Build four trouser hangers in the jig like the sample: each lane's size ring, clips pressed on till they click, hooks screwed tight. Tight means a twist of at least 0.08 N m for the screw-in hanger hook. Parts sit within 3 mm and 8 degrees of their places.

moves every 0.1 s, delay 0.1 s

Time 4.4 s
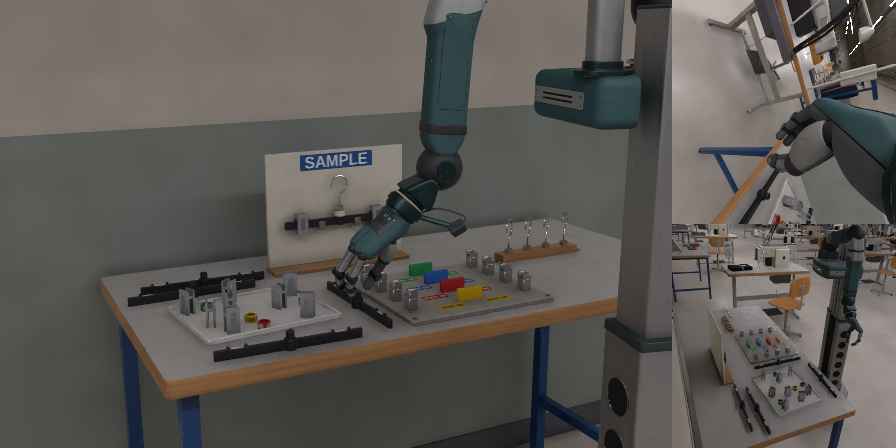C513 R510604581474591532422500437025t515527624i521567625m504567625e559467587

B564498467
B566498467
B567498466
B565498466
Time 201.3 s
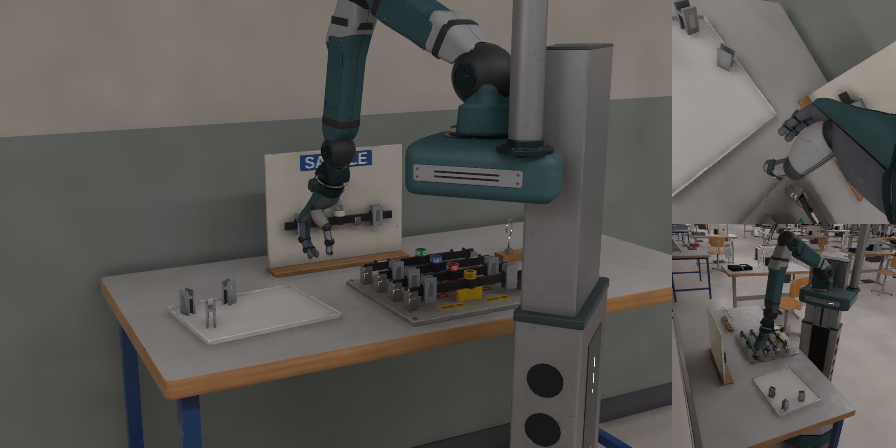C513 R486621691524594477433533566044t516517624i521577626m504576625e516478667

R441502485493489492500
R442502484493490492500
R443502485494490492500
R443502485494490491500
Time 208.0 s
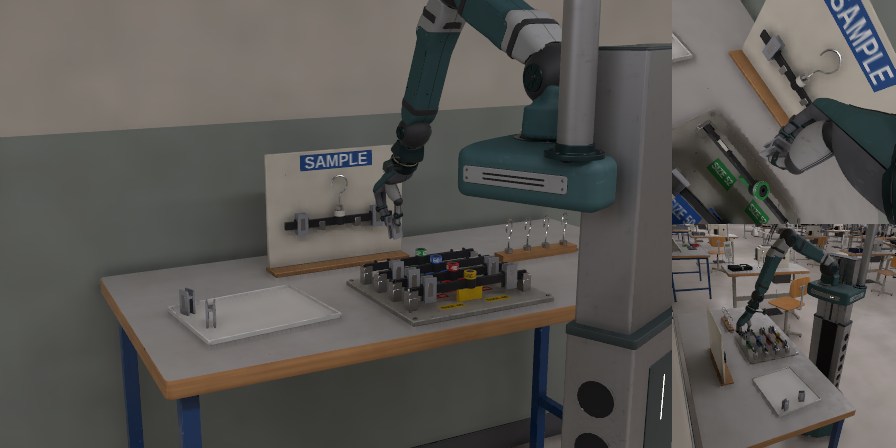C513 R547611723516598494447514584015t515530624i521559625m504561625e574478664

B448501444
B458500452
B469500464
R498501501 B481499478
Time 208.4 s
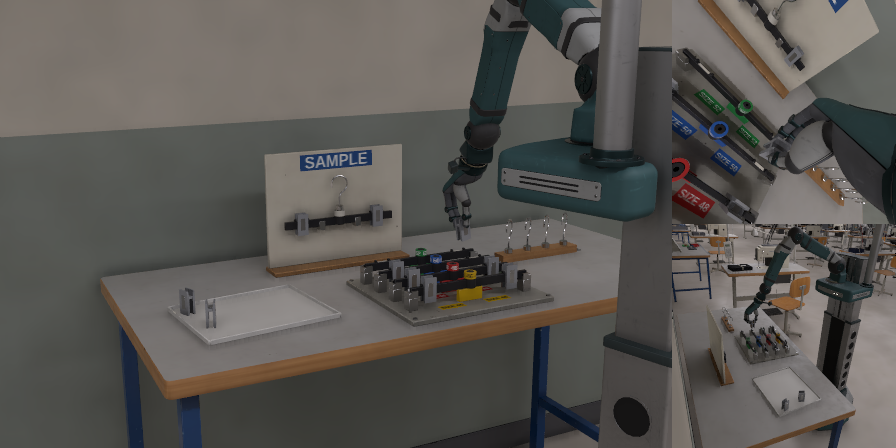C513 R581611716515599492460514590015t514530624i522558625m504561625e598478655

hold
R498500501
hold
hold
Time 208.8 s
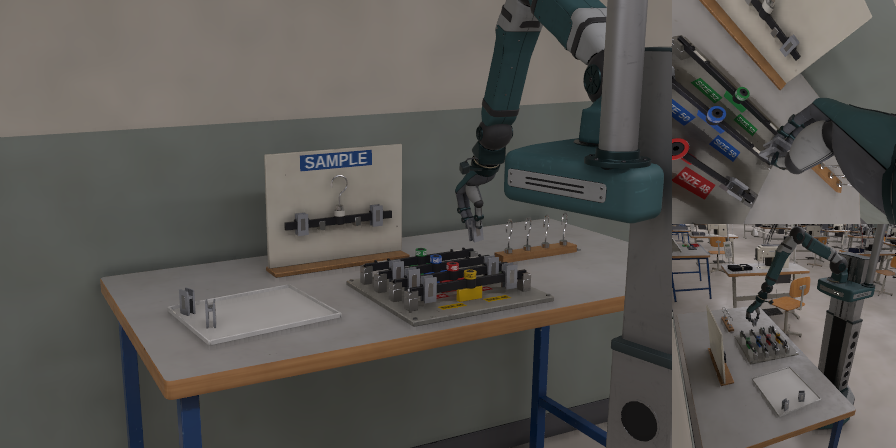C513 R582611715515598491460514591015t514530624i522558625m504561625e600478654

hold
hold
hold
hold
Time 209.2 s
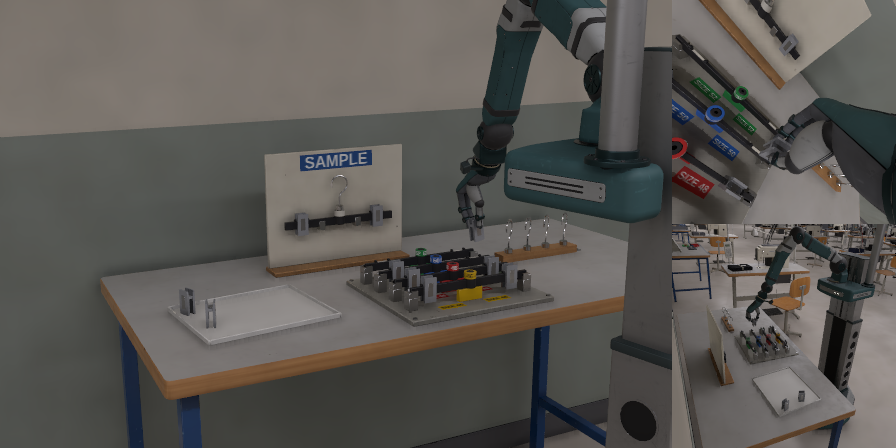C513 R583611716515599491461514591015t514530624i522558625m504561625e600478654

Rt503519494
hold
B500500500
hold
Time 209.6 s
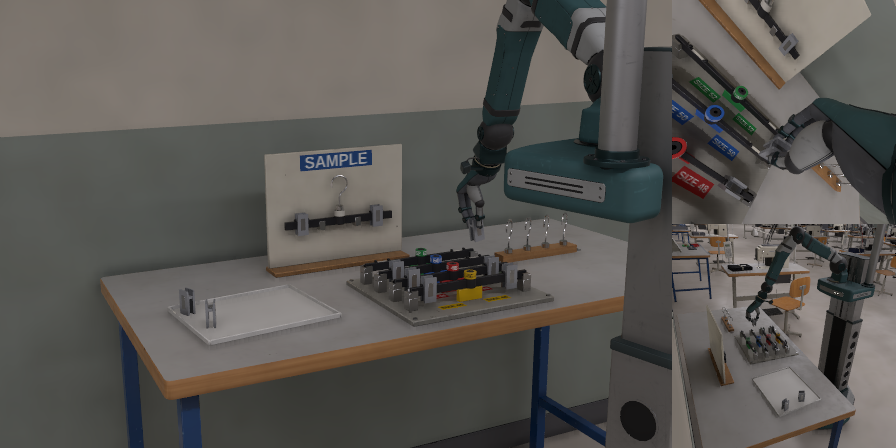C513 R583611715515599491461514591015t515530624i522559625m504561625e600478654

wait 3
R500502504500505502500
R501505507500508505500
R501512505500506503500
R500520502
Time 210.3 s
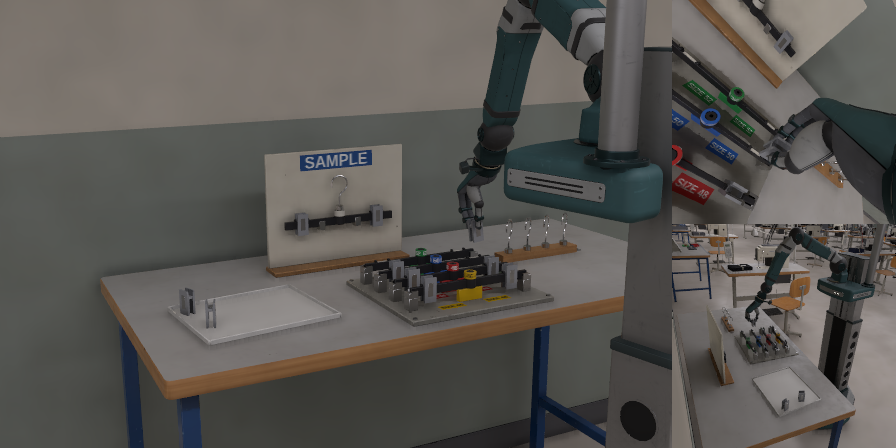C513 R583613717510599490467513594015t515530624i522559625m504561625e601481655

R500523500
R500523499
R500523500
R500523500
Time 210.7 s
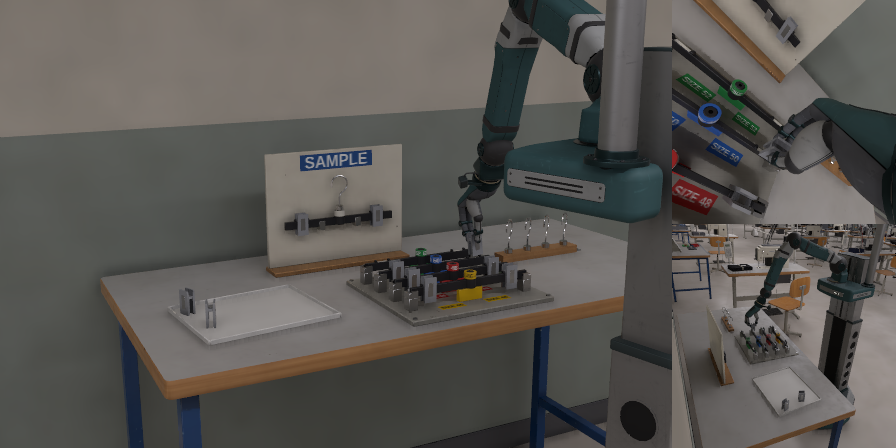C513 R583623717510599490468513594015t515530624i522559625m504561625e600489659

R500518500
R500513500
R499508499
R498503498
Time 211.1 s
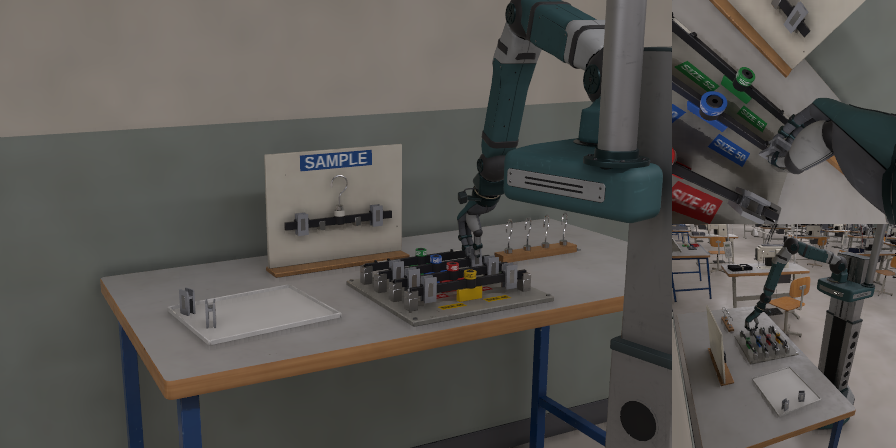C513 R583630717510599490468513594015t515530624i522559625m504561625e599494661

hold
R499500500
hold
hold
hold
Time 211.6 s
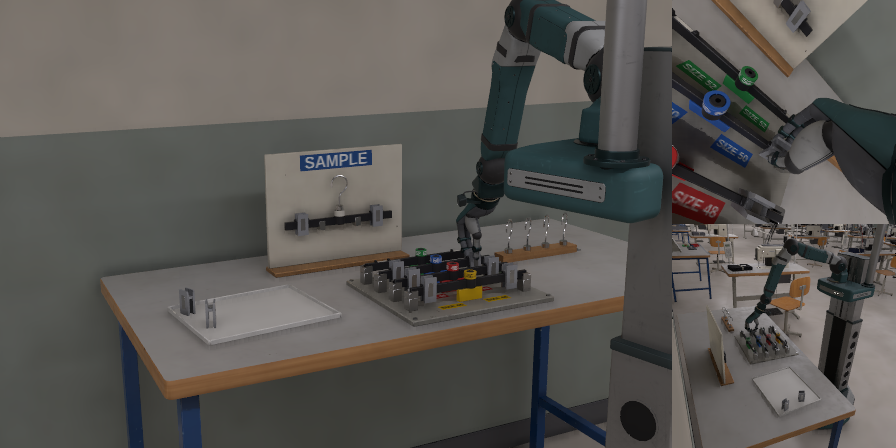C513 R582631717510599490468513594015t515530624i522559625m504561625e599495661

Rt501510498i499493498m500497499
Rt501500500i500499500m500499500
Rt500498500i500502500m500502500
Rt500496500i500504500m500504500
R500500499500500500500t500491500i500514500m500511500
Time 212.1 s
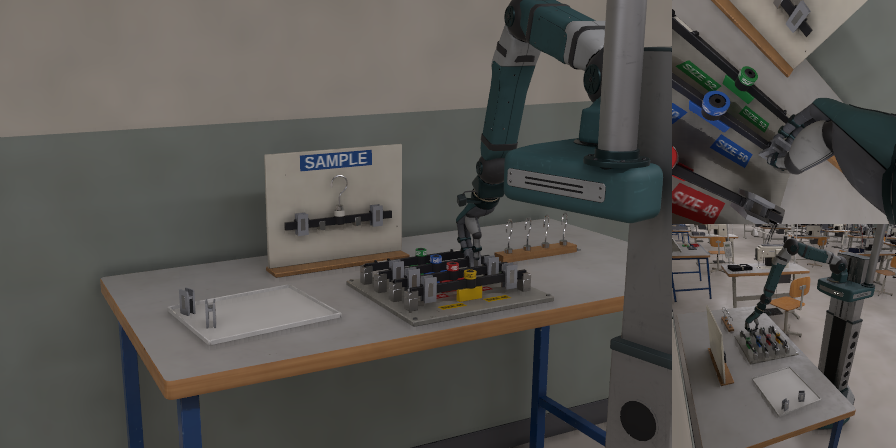C513 R582630717510599490468512594019t515527625i522560626m504562625e599494661

Rt500488500i500516500m500513500
Rt500493500
Ri499505500
hold
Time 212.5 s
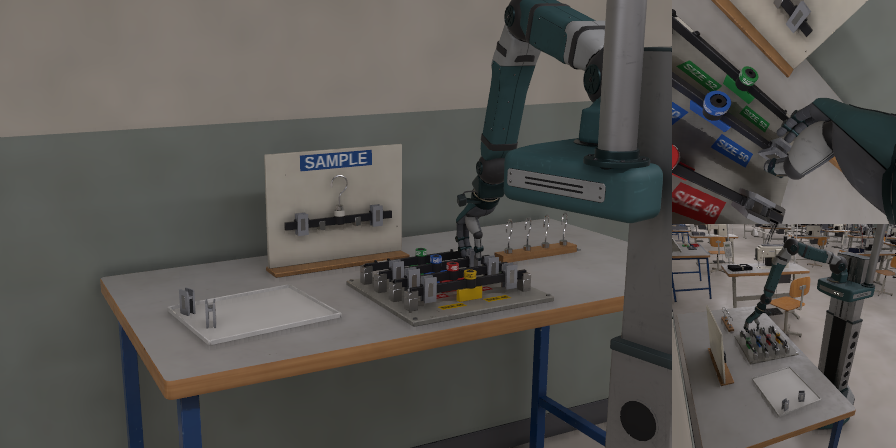C513 R582630717510599490468512594044t515517625i522576626m504575625e599494661

hold
R500495500
R500487500
R500482503501501501500
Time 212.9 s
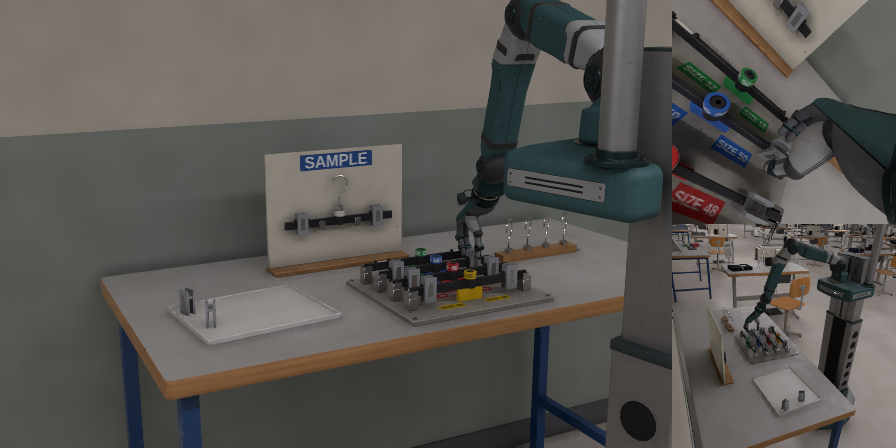C513 R582628717510599490468512594044t515517625i521577626m504576625e599492660

R499482508504504503500
R499488512505506505500
R499495516507508506500
R500502514506507506500
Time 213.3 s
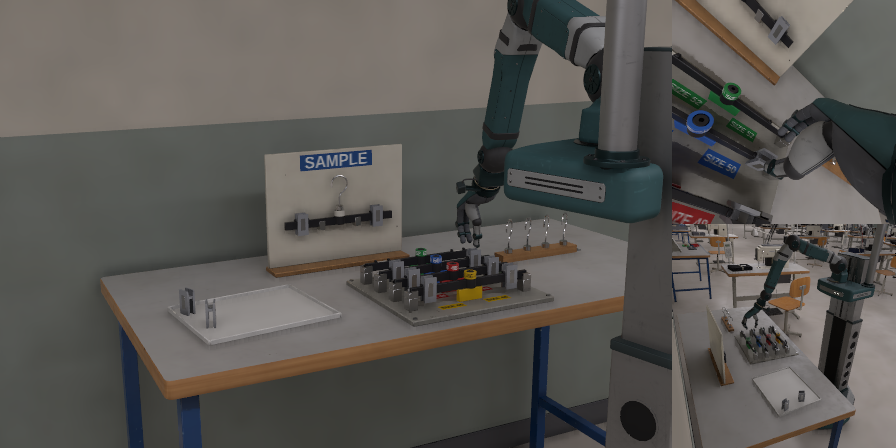C513 R582623722503600497475503597044t515517625i521577626m504576625e600490659

R500507507
R500509501
R500509500
R500508500
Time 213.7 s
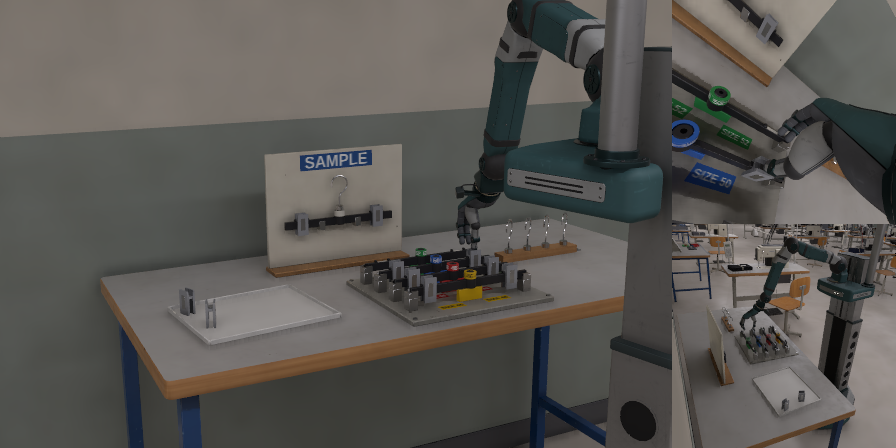C513 R582626724500600500478500598044t515517625i521577626m504576625e600493661

R500508499
R500510499
R500513499t501500500
R500513499
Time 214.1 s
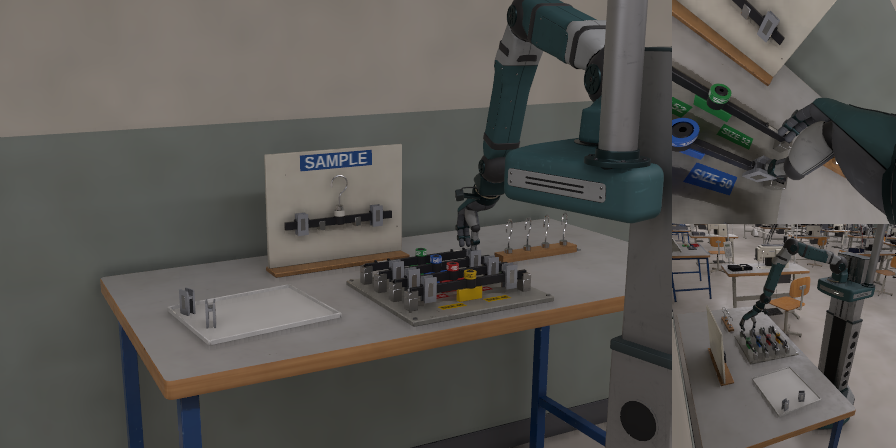C513 R582627724500600499478501598044t515517624i521577626m504576625e600495661

hold
hold
hold
R501505498
